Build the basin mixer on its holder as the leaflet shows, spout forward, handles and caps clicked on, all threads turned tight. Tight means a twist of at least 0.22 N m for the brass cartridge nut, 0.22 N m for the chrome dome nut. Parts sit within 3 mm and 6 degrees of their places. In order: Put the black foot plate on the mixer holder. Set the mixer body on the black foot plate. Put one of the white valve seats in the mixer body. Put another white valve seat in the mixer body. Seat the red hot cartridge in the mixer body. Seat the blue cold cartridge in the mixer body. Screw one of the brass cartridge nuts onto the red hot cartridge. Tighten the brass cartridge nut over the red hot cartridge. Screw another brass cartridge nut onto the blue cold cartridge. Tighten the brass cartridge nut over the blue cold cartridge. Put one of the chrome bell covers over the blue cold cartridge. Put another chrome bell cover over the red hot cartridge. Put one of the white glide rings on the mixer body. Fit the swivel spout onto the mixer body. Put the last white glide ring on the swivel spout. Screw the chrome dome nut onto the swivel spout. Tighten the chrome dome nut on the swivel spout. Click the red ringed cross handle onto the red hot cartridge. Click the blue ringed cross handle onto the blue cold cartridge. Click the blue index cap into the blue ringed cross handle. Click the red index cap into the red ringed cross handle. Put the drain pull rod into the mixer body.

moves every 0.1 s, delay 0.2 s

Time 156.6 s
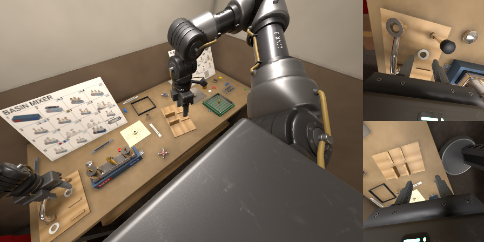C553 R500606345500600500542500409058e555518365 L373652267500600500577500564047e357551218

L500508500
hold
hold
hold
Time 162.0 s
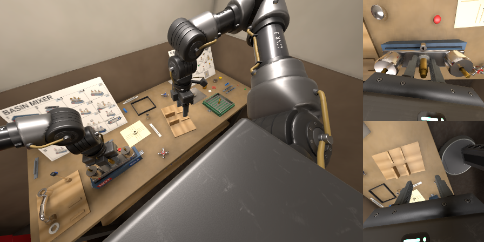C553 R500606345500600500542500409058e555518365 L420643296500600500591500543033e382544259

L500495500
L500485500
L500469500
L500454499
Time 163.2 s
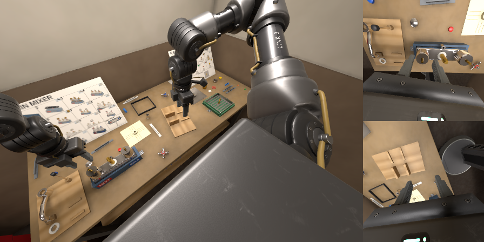C553 R501606345500600500542500409058e555518365 L400623288500600500587500549047e372528243

L445510478500494500500
L445511477500494501500
L445511477500495501500
L445510476500495500500
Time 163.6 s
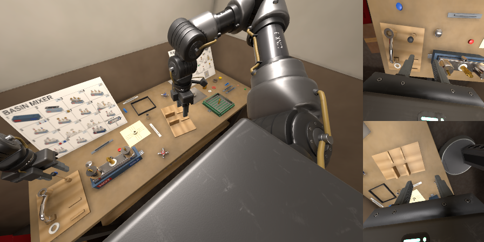C553 R500606345500600500542500409058e555518365 L378627278500600500583500556047e362531227

L449514479500495500500e491509476
L456524481500495500500e494512486
L468530487500496501500e495518492
L483529493e497520499
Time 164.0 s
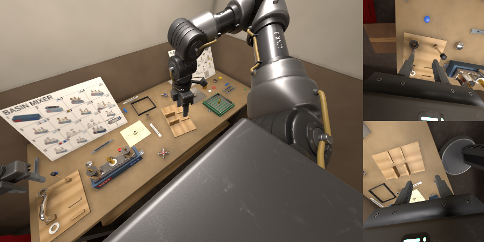C553 R500606345500600500542500409058e555518365 L357632269501600500579499562047e358535215

L495521499e499512502
L500510500e500505502
hold
hold
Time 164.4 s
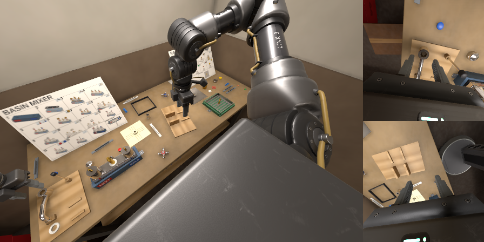C553 R501606345500600500542500409058e555518365 L350643266500600500577500564047e357542214

hold
L500508501
L500518501500499500500
L500528500
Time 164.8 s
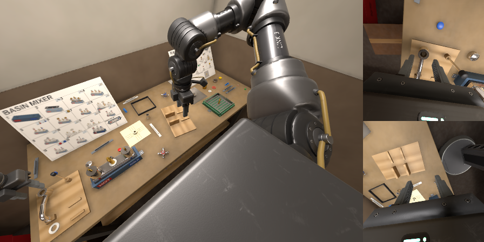C553 R500606345500600500542500409058e555518365 L350643267500600500577500564047e356542214

L500533499
L500529500
L500519500
L500508500
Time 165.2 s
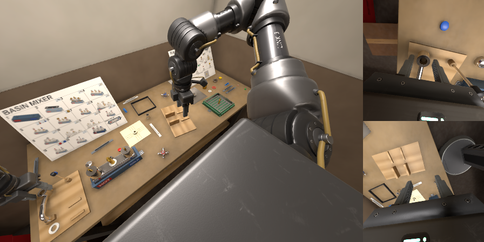C553 R500606345500600500542500409058e555518365 L350654266500600500577500564047e357549216

hold
hold
hold
L500500500
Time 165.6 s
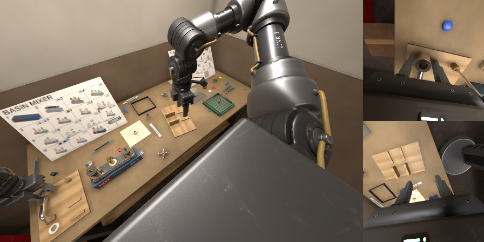C553 R500606345500600500542500409058e555518365 L350658267500600500577500564047e357552217

L500500500500500500479
hold
hold
hold
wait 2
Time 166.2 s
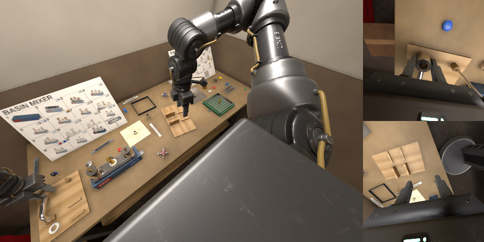C553 R500606345500600500542500409058e555518365 L350658267500600500577500564034e357552217

L500494500500500500490
L500484500
L502469501
L506453502
L514446506e502465496
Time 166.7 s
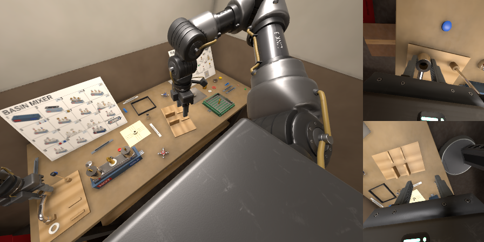C553 R501606345500600500542500409058e555518365 L350655266500600500577500564034e357550216

L525448510e505465503
L537458515
L545469519
L551479522
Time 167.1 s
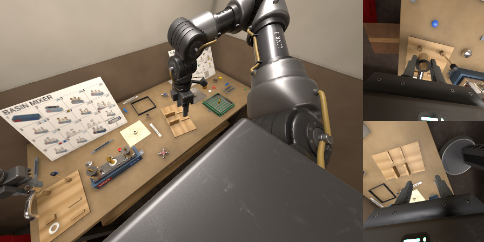C553 R500606345500600500542500409058e555518365 L355636269500600501577500564034e357538215

L553485523
L555487523
L555488523e518490536
L555487523e521489537
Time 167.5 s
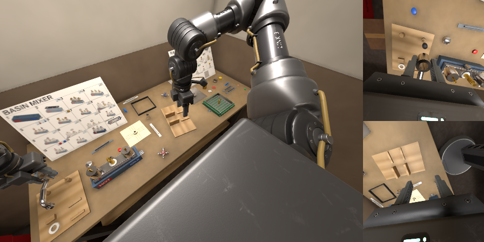C553 R500606345500600500542500409058e555518365 L375626277499600500577500564034e361532223

L554488523e524490538
L554488523
L554488523
L552489522
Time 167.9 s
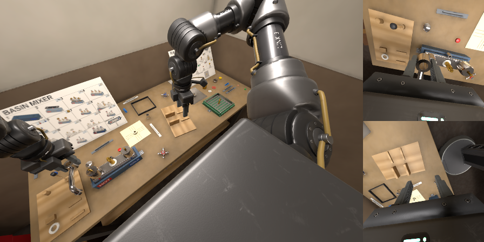C553 R500606345500600500542500409058e555518365 L397622287499600500577500564034e369528238

L547491520
L535498515
L519509508
L506513502
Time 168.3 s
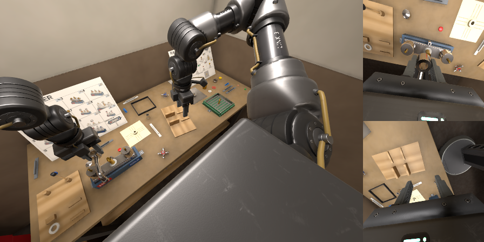C553 R500606345500600500542500409058e555518365 L417618296499600500577500564034e380526253

hold
hold
L500499500
L501499500
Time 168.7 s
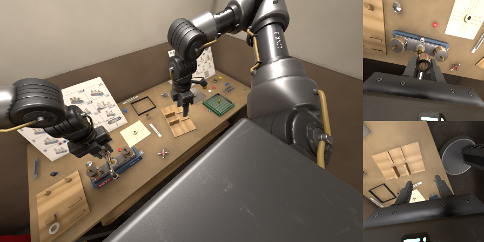C553 R501606345500600500542500409058e555518365 L422621298500600500577500564034e384529257

L500501499
L496507497500499500500
L493514494500497500500
L494519494e494512498
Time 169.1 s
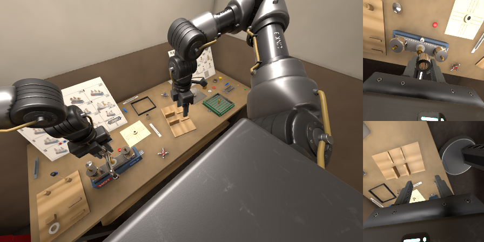C553 R500606345500600500542500409058e555518365 L422621298500600500577500564034e383529257

L497520497e496512500
L500515499e499509502
L501510500
L501508500
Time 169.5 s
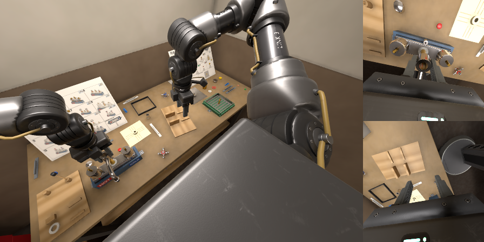C553 R501606345500600500542500409058e555518365 L420628296500600500575500566034e382534257

L500512499
L500520500500499499500
L500523500
L500518500
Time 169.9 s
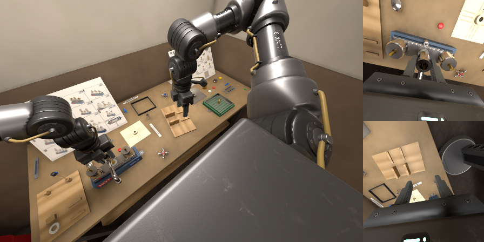C553 R500607345500600500542500409058e555519365 L420633296499600500575500566034e382537258

L500510500
hold
hold
hold
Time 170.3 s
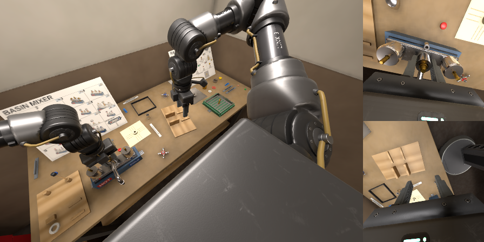C553 R500607345500600500542500409058e555518365 L420640296500600500574500567034e382543258

L500500500500500500510
hold
hold
hold
L500498500
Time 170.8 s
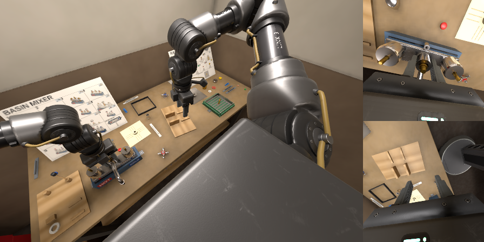C553 R500607345500600500542500409058e555518365 L420641296500600500574500567040e382543259

L500490500
L500480499
L500467498
L498460496500500500504
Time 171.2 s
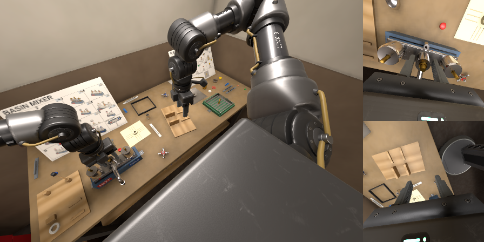C553 R500607345500600500542500409058e555518365 L420638296500600500574500567044e382542258

L491471485500497500500e490476483
L484489473500494500500e482487476
L476503461499491500500
L471509455499490500500
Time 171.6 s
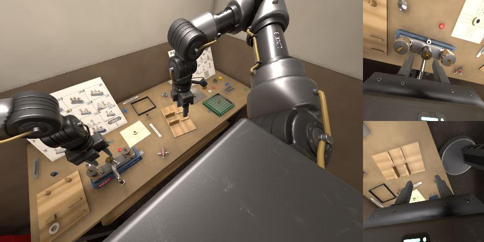C553 R500607345500600500542500409058e554518365 L418626292500600501573500569048e379532254

L470511452500489500500
L471511451500489500500
L471511451500489500500
L471511452500490500500
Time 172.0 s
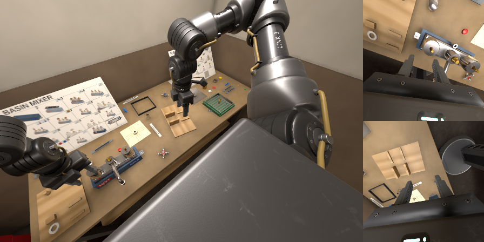C553 R501606345500600500542500409058e555518365 L407629275500600501562500578048e369533239

L470511452499490500500e479508447
L469511452499489500500e481507442
L465510455500489500500e485508438
L462511460500490500500e490511440
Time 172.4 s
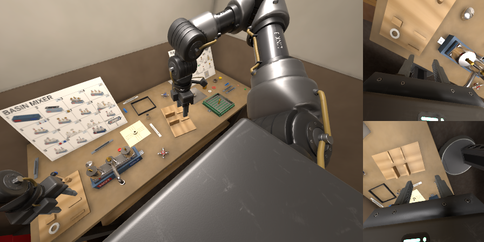C553 R500606345500600500542500409058e555518365 L395633255500600500550500587048e358538218

L462515468500491500500e494512448
L467521476499492500500
L479523486
L491522494
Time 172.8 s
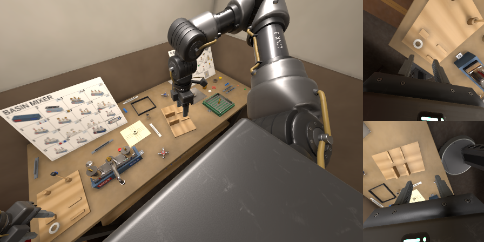C553 R500606345500600500542500409058e555518365 L380639240500600501537499593048e354542195

L498514500
L500506501
hold
hold
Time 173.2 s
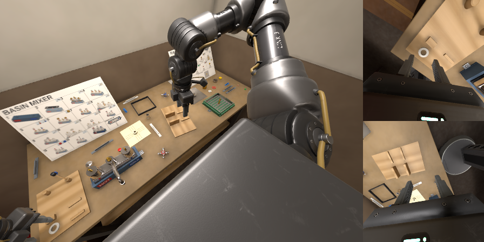C553 R501606345500600500542500409058e555518365 L377646237500600500535500594048e353547190

L500507500
L500515500
L500524499
L500529500
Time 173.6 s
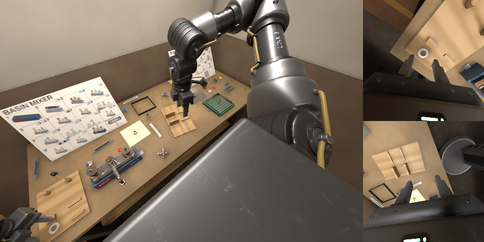C553 R500606345500600500542500409058e555518365 L376648237500600500535500594048e353548190

L500525500
L500516500
L500507499
hold
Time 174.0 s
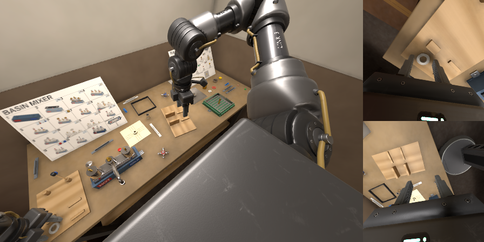C553 R501606345500600500542500409058e555518365 L376658237500600500535500594048e353555192

L500500500
hold
hold
L500500500500500500478
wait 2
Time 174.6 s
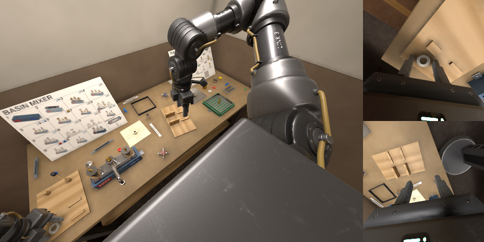C553 R500606345500600500542500409058e555518365 L376659237500600500535500594048e353556192

hold
hold
hold
L500494500500500500490
L501484501500500500490
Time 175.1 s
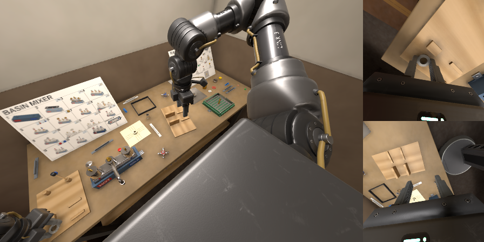C553 R500606345500600500542500409058e555518365 L376659237500600500535500594031e353556192

Re500500500 L506472507500502500490e500480505
L514463518500505500500e501475519
Re499497499 L523461530500507500500e503473535
L529467539500509500500e506476547
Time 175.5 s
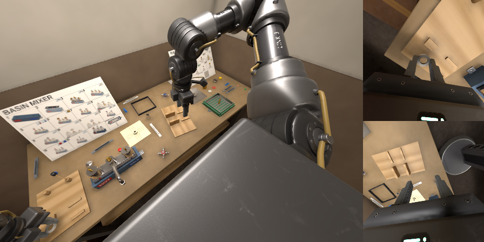C553 R501606345500600500542500409058e555518365 L378652239500600500537500593030e353552192

L533473543500511500500
L534476545499512500500
L534476545500512500500
L534476545500511500500
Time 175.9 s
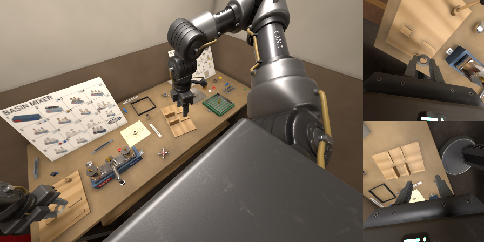C553 R500607345500600500542500409058e555518364 L389639255500600500549500587030e355543209

L534476544500511499500
L534475544500511499500e527480546
L534475544500511500500e530478544
L534476544500511500500e533480542
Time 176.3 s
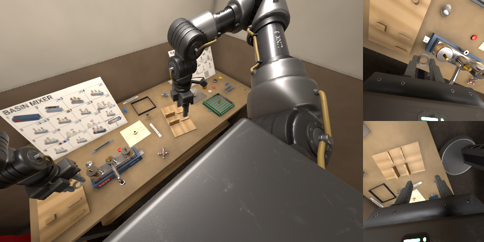C553 R500606345500600500542500409058e555518364 L403629273500600500562500578030e363536231

L533478542500511500500
L529481538501510500500
L520492527501507500500
L510506514
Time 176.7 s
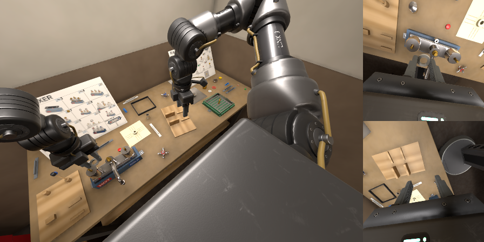C553 R500606345500600500542500409058e555518364 L416619290500600499573501568030e376528248

L503512504
L500509500
hold
L500500500500501500500
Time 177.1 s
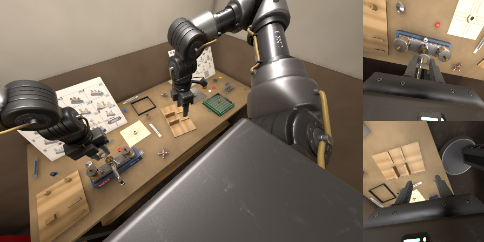C553 R500606345500600500542500409058e555518364 L420621296500600500576500565030e382528255

hold
hold
L500507500
L500514500
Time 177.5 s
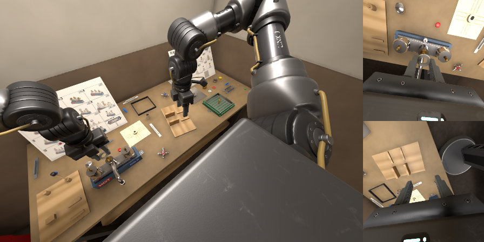C553 R500606345500600500542500409058e555518364 L420621296500600500577500564030e382529255

L500522500
L500524500
L500519500
L499511500
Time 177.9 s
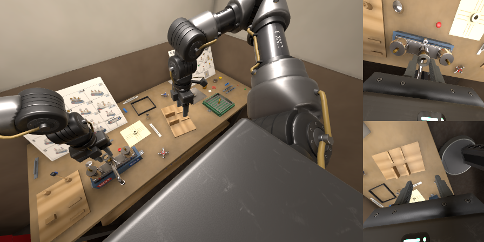C553 R500606345500600500542500409058e555518364 L420628296500600500577500564030e382533256

L500506499
L500505499
L500504500
L500503500
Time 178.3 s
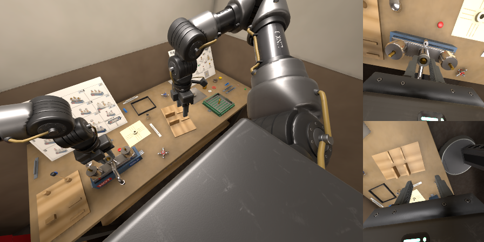C553 R500606345500600500542500409058e555518364 L420632296500600500577500564030e382537257

L500502500
hold
hold
hold
L500501500500500500513
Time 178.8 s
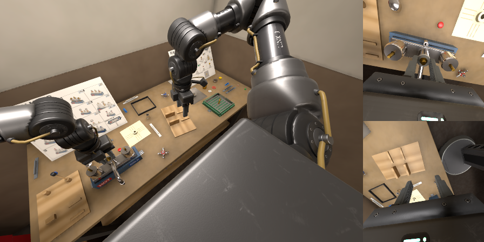C553 R500606345500600500542500409058e555518364 L420633296500600500577500564030e381538258

hold
hold
hold
L500494499
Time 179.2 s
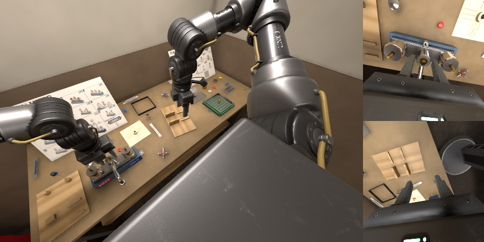C553 R500606345500600500542500409058e555518364 L420634296500600500577500564043e382538258

L500484499e500486497
L498479500500496500504e499482495
L494481501500490500500
L487489501500480500500
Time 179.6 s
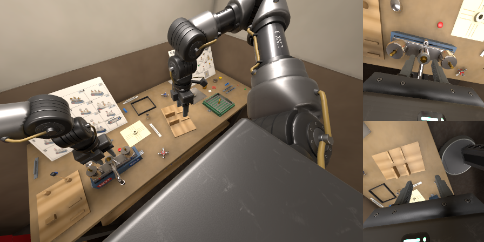C553 R500606345500600500542500409058e555518364 L420630296500600500577500564043e382536257

L479499501500469500500
L474506501500461499500e490505490
L473508502500458499500e492500491
L473507502500458500500e492501491
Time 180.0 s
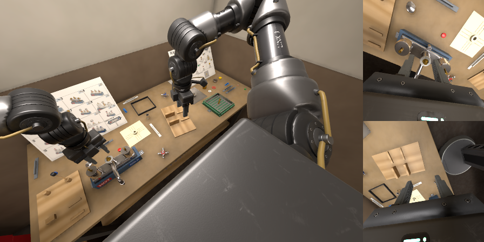C553 R500606345500600500542500409058e555518364 L414627297500600500552500586047e379533254

L474507502500458500500e491507491
L474507502500458500500
L473507502500458500500
L472507502500458500500
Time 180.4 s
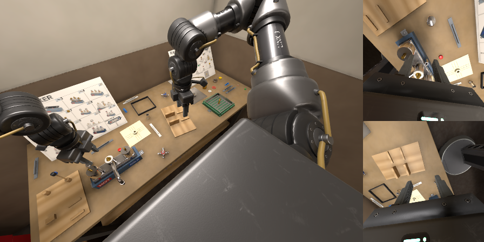C553 R500606345500600500542500409058e555518364 L403629297500600500495500600047e375535250

L473507502500459501500
L473507502500459501500e494504493
L474507501500458500500e497500496
L475511502500461500500
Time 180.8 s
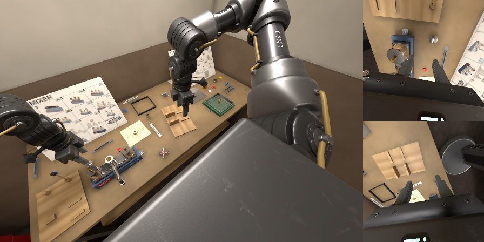C553 R501606345500600500542500409058e555518364 L392632298500600500441500580047e372540246

L479521502500466500500
L484528501500476500500
L492529500500488501500
L498521500
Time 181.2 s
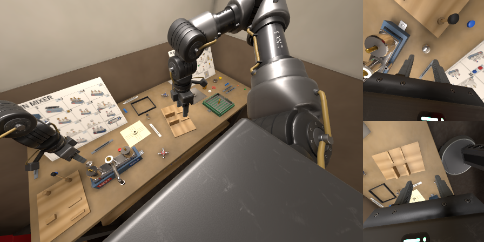C553 R500607345500600500542500409058e555518364 L383639299501600500408501540047e370544245

L501510500
L500502500501500500500
hold
hold
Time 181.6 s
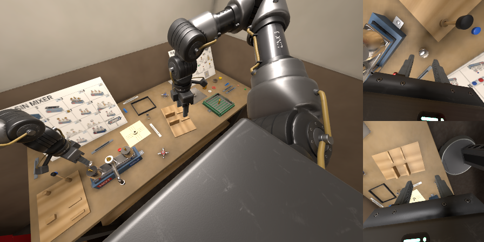C553 R500607345500600500542500409058e555518364 L382646299500600500406500534047e370550246

L500508500
L500517500
L500529500
L499534500
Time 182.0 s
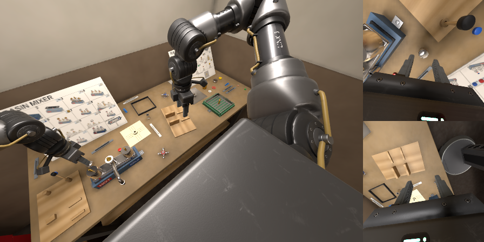C553 R500607345500600500542500409058e555518364 L382648299500600500406500534047e370551245

L500529500e505516506
L500519500e504508505
L500508500e502503503
Le500502500
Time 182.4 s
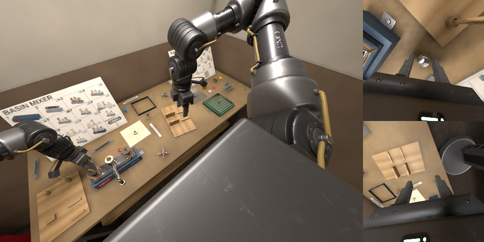C553 R501606345500600500542500409058e555518364 L382660299500600500406500534047e372559247

hold
hold
L500500500500500500479
hold
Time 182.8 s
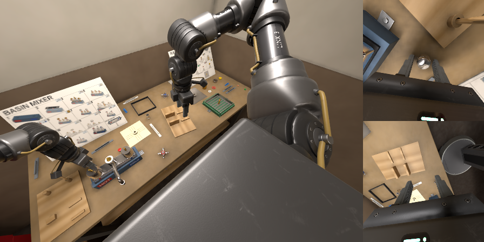C553 R500607345500600500542500409058e555518365 L381662299500600500406500534047e372560248

hold
hold
R500499499 L500498500500500500490
R498496498500499500500 L500491500500500500490
